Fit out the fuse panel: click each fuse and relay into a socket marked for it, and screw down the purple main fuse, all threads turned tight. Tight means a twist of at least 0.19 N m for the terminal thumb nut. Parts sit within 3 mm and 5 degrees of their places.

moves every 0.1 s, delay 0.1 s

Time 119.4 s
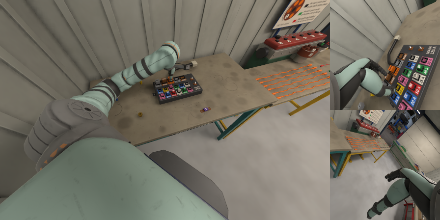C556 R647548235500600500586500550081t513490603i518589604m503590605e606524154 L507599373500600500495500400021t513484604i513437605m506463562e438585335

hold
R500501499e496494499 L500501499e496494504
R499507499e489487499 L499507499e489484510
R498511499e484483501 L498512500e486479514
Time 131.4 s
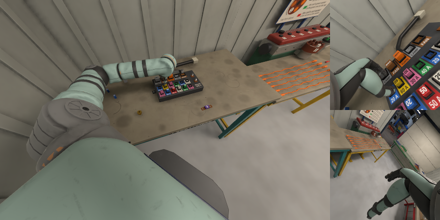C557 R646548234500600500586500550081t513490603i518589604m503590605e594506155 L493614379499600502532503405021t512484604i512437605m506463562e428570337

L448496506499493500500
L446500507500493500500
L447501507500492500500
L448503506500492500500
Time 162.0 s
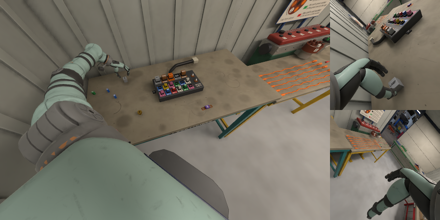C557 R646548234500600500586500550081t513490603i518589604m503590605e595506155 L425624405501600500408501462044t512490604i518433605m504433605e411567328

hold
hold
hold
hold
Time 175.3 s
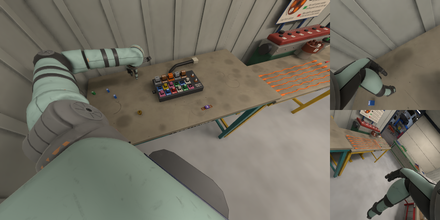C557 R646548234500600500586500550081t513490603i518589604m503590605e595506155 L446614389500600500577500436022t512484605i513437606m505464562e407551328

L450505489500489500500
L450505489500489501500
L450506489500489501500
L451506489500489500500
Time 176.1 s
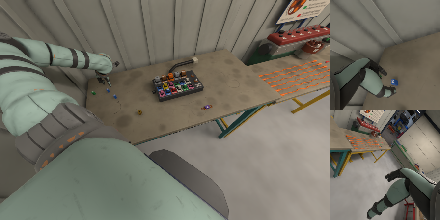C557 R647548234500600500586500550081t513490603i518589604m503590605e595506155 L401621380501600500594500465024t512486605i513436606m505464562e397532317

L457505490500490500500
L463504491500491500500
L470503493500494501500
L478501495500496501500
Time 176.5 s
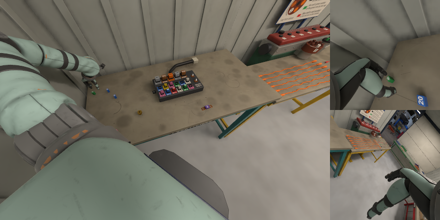C557 R647548234500600500586500550081t513490603i518589604m503590605e595506155 L382624375501600499598499480024t512486605i513436606m505464562e397531315

L489500496500497500500
hold
L500498500
hold
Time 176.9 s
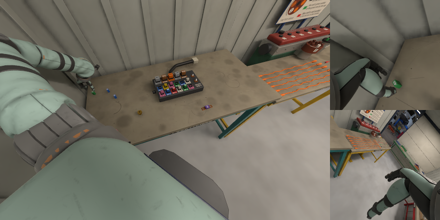C557 R647548234500600500586500550081t513490603i518589604m503590605e595506155 L376625374501600499599499485024t512486605i513436606m505464562e397531315

L501499499t500496500i500504500
L502507500501501501500t500494500i500506500
L503514500t500494500i500506500
L502514500500501500500t500495500i500506500
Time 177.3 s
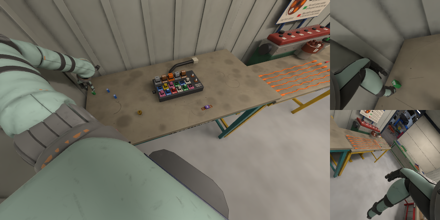C557 R647548234500600500586500550081t513490603i518589604m503590605e595506155 L376626374500600500599500484020t513483605i513439606m505464562e396532315

L500510500t500496500i500507500
L500505499t500496500i500507500
Lt500496500i500507500
Lt500496500i501507500
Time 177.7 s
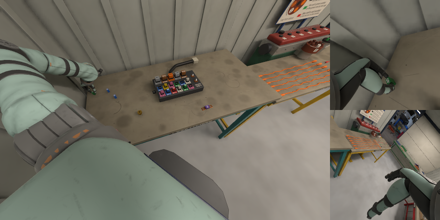C557 R647548234500600500586500550081t513490603i518589604m503590605e595506155 L377631374500600500599500483010t513478605i513446606m505464562e396537316

Lt500495500i501507500
Lt500497499i501505498
Lt501492497i502509496m500500499
Lt501487496i502513494m500500497
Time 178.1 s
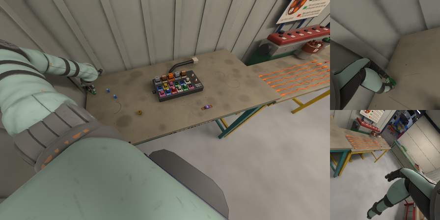C557 R647548234500600500586500550081t513490603i518589604m503590605e595506155 L377631374500600500599500483006t513476605i513451607m505464562e396537316

Lt501485496i502513495
Lm500500497
L500497499m500500497
L500489500t502486496
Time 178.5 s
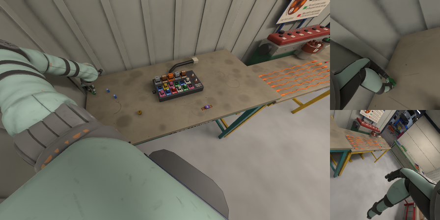C557 R647548234500600500586500550081t513490603i518589604m503590605e595506155 L377631374500600500599500483005t512475604i513452605m505463559e396537316

L501480500500501500500
L503472499500504500500i502514495m500500497
L508468499500508500500
L517473500500513500500
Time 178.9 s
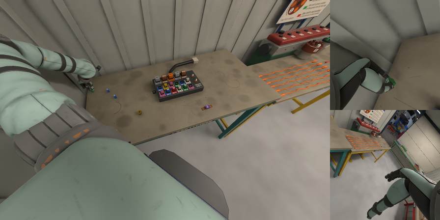C557 R647548234500600500586500550081t513490603i518589604m503590605e595506155 L377624374500600500598500481005t513475604i513452606m505463557e397530315

L525481501500516500500m500500498
L530488502500517500500
L533494502500518499500
L533496502500518499500m500499499
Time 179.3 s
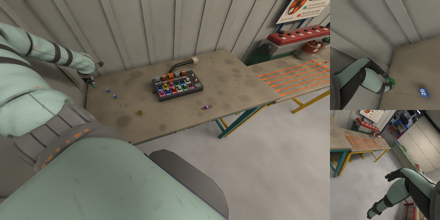C557 R646548234500600500586500550081t513490603i518589604m503590605e595506155 L387616375499600500591501459005t513475604i513452606m505463554e400520314

L533496502500518500500
L533496502500518500500
L533496502500518499500
L533496501500518499500
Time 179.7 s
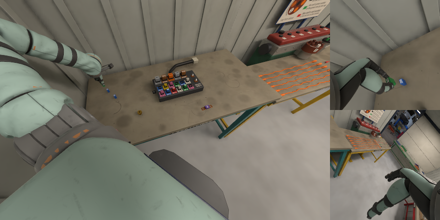C557 R647548234500600500586500550081t513490603i518589604m503590605e595506155 L402614377499600500576501435005t513475604i513452606m505462553e401517313

L533497501500518500500
L533497502500517500500
L533496502500517499500
L533496502500518499500
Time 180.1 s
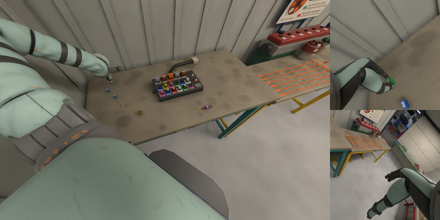C557 R646548234500600500586500550081t513490603i518589604m503590605e595506155 L417613378499600500555501417005t513475604i513452606m505462553e400518313

L533496502500518499500
L533496502500518500500
L533497502500518500500
L532497502500518499500
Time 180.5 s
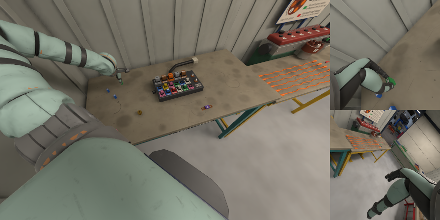C557 R647548234500600500586500550081t513490603i518589604m503590605e595506155 L432612379499600500530500405005t513475604i513452606m505462553e400521314

L533496502500518499500
L533496501500518499500
L533496502500518499500
L533496502500518500500
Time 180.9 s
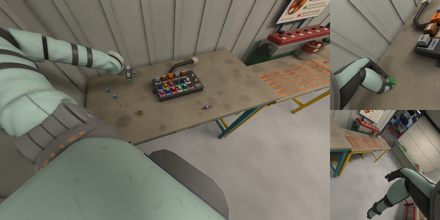C557 R646548234500600500586500550081t513490603i518589604m503590605e595506155 L447611380500600500503500400005t513475604i513452606m505462553e399528316

L533496502500517500500
L533497502500517499500
L533498502500518499500
L533498501500518499500e509519512
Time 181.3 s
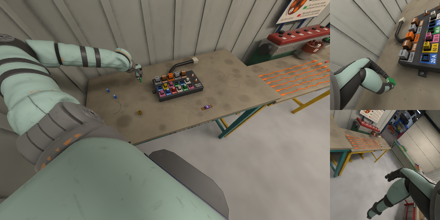C557 R646548234500600500586500550081t513490603i518589604m503590605e595506155 L462611381500600500475500403005t513475604i513452606m505462553e399538320

L533498501501518500500
L533498502501518500500
L533498502500518499500
L532498501500518499500
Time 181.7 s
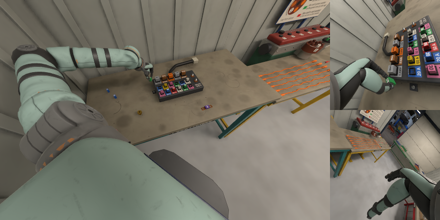C557 R646548234500600500586500550081t513490603i518589604m503590605e595506155 L477610382499600500449500414005t513475604i513452606m505462553e404547326

L532498501500518500500
L533498502500518500500
L533498502500518499500
L532499501500517499500
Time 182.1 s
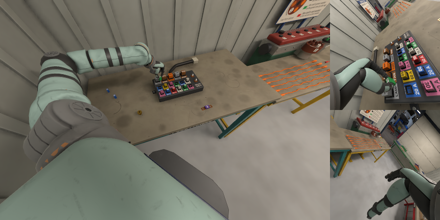C557 R646548234500600500586500550081t513490603i518589604m503590605e595506155 L492610384500600500427500431005t513475604i513452606m505462553e412555332

L532499501501517500500
L532500501501518500500
L531502501500518499500
L525505501500515499500
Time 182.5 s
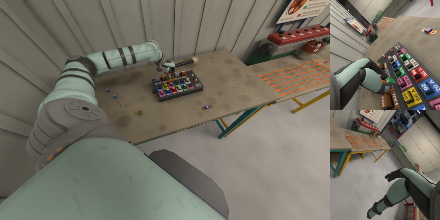C557 R646548234500600500586500550081t513490603i518589604m503590605e595506155 L507611384500600500411500454005t513475604i513452606m505462553e423562338

L518506501501511500500
L509504500501506500500
hold
hold
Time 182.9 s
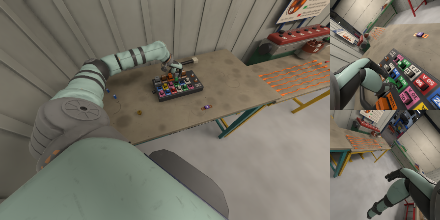C557 R646548234500600500586500550081t513490603i518589604m503590605e594506154 L515614385500600500405500470005t513475604i513452606m505462553e432566340

hold
hold
hold
hold
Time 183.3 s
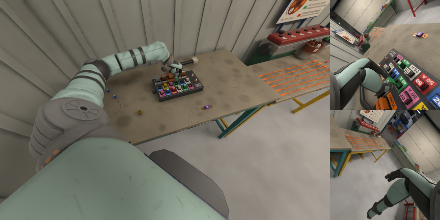C557 R646548234500600500586500550081t513490603i518589604m503590605e595506155 L515614385500600500405500470005t513475604i513452606m505462553e432567340

L499498500
hold
hold
hold
L501505499500501500500
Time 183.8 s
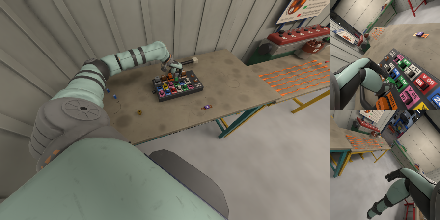C557 R646548234500600500586500550081t513490603i518589604m503590605e595506154 L515613385500600500405500470005t513475604i513452606m505462553e432566340

L502510499501502500500t503486496
L501510499501502500500
L500508499
L499505499
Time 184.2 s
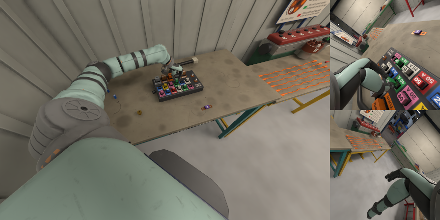C557 R646548234500600500586500550081t513490603i518589604m503590605e594506154 L516618385500600501404500472005t514475605i513452606m505462553e433569340

L499504499
L499504499
L499504499
hold
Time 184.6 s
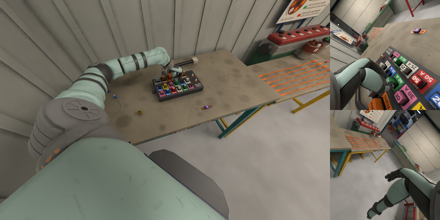C557 R646548234500600500586500550081t513490603i518589604m503590605e594506155 L516620385500600501404500472005t514475605i513452606m505462553e433570339

hold
hold
L499502500t501478492i504521490
L499503500t503468484i507531481
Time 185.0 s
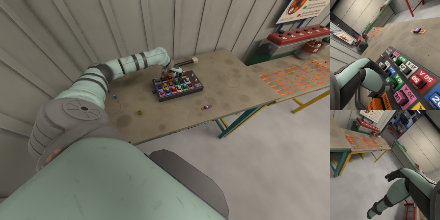C557 R646548234500600500586500550081t513490603i518589604m503590605e595506155 L516620385500600501404500472005t514475604i513452606m505462553e433570340

L499506500t503467484i507531481
L499509499t504467483i507532481
L499512499
L499512500
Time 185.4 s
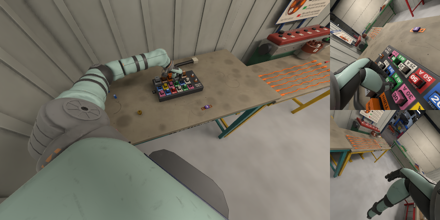C557 R646548234500600500586500550081t513490603i518589604m503590605e595506155 L516622386500600501404501472004t514474604i513452605m505462553e434571340

L499511500
L499510500
L499504500
L499498500
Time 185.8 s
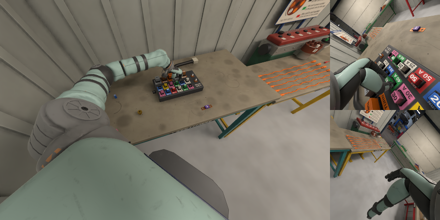C557 R647548234500600500586500550081t513490603i518589604m503590605e595506156 L516622386501600501404501472004t514474604i513452606m505462553e434572340

L499498500t503468484i507533480
hold
hold
L499498499t502474489i505526486
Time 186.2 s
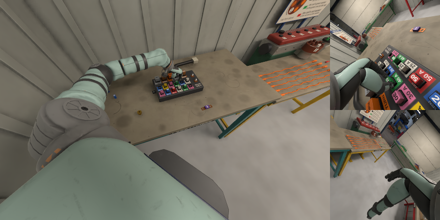C557 R646548234500600500586500550081t513490603i518589604m503590605e595506155 L516622385500600501404500472004t514474604i514452606m505462553e433571339

L498497499t501491498i502510497
L498495499t500501500i500499500
L498494499t500501500
L499491499t500502499i499499499
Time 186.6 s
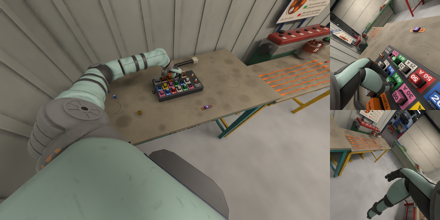C557 R646548234500600500586500550081t513490603i518589604m503590605e594506154 L516621385500600501404500472007t514475604i514450606m505462553e433571339

L499488499t500502499i500499499
L499486499t500505500i500495499m500500501
L499486499t500502501m500499503
L499491500t499500501m500500504
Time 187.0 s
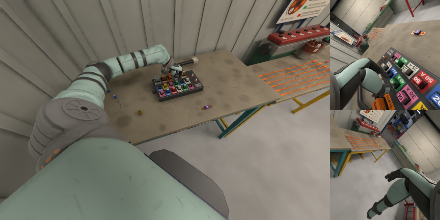C557 R646548234500600500586500550081t513490603i518589604m503590605e595506155 L516616385500600501404500472011t514479604i513447605m505462553e432569340

L500496500m500501507
hold
Lm500500502
Lm500500502
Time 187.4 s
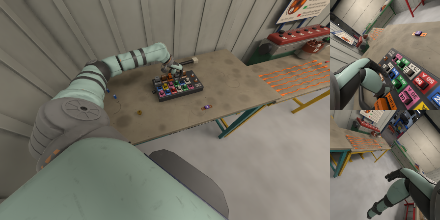C557 R646548234500600500586500550081t513490603i518589604m503590605e595506154 L516615385500600501404500472012t513478605i513444605m505463560e432568340

hold
hold
L499499498m500500501
hold
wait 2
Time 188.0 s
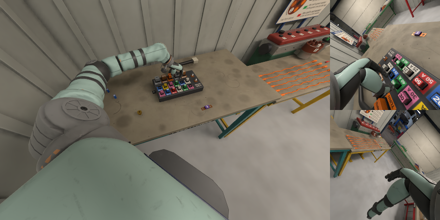C557 R646548234500600500586500550081t513490603i518589604m503590605e594506154 L516615385500600501404500472012t513478605i513444605m506463562e432568340

L492491498
L484484496500499500500
L479486495500493500500
L476491494500486500500
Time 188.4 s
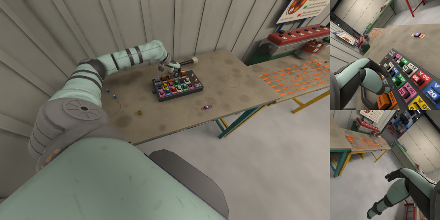C557 R646548234500600500586500550081t513490603i518589604m503590605e594506154 L511611384500600501405500470012t513478605i513444605m506463562e428565339

L475493494500483500500
L475494493499482500500
L475495494499482500500
L476495494500483500500
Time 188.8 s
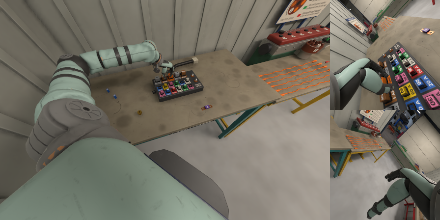C557 R646548234500600500586500550081t513490603i518589604m503590605e595506155 L500609381500600501416500446012t513478605i513444605m506463562e418559335

L476494494500483500500
L476494494500483500500
L476494494500483500500
L476494493499483500500
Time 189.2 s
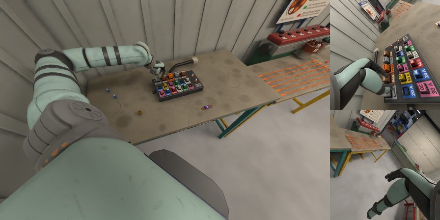C557 R646548234500600500586500550081t513490603i518589604m503590605e595506155 L490607379500600501433501426012t513478605i513444605m506463562e409552330

L475494493499483500500
L476494494500483500500
L476494494500482500500
L475495494500482500500
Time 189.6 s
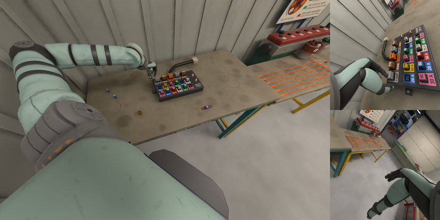C557 R646548234500600500586500550081t513490603i518589604m503590605e595506155 L479605377500600501455501411012t513478605i513444605m506463562e403544326

L475494494500483500500
L476494493499483500500
L476494494499483500500
L475494494500483500500
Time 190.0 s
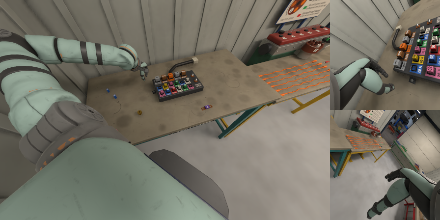C557 R646548234500600500586500550081t513490603i518589604m503590605e595506155 L468603374500600500481500402012t513478605i513444605m506463562e400535321

L475494494500482501500
L476494494500482501500
L476494494500483500500
L476494494500483500500
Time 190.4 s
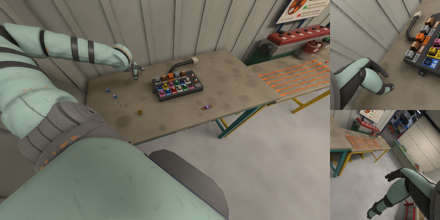C557 R646548234500600500586500550081t513490603i518589604m503590605e595506155 L457601372500600501508501400012t513478605i513444605m506463562e400526317

L478495494499484500500
L481495495499487500500
L488496497500492501500
hold
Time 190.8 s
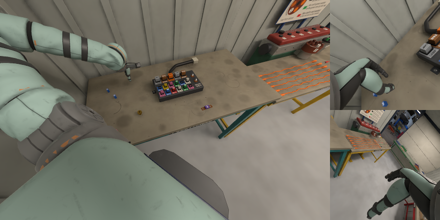C557 R646548234500600500586500550081t513490603i518589604m503590605e595506155 L449599370500600500529500404012t513478605i513444605m506463562e400518313

hold
hold
hold
B501499500
B506495500
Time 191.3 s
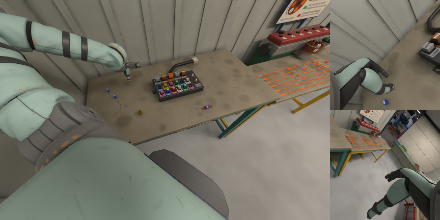C557 R646548234500600500586500550081t513490603i518589604m503590605e595506155 L448599370500600500530500405012t513478605i513444605m506463562e400518313

B517487500
B529478500
B537471500
B543467500
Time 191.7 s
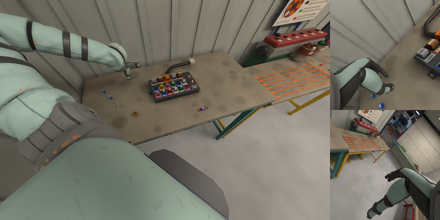C557 R648547234501600500587499550081t513490603i518589604m503590605e596506155 L450599370500600501530500405012t513478605i513444605m506463562e401518314

B545466500
B542468500
B536472500
B527479500
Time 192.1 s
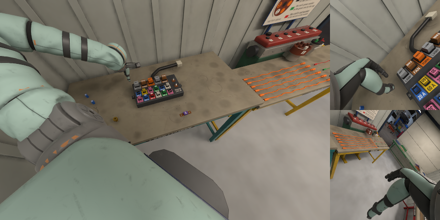C557 R646549234499600500586501550081t513490603i518589604m503590605e590506153 L447599369499600500530500405012t513478605i513444605m506463562e395518311

B516488500
hold
hold
hold
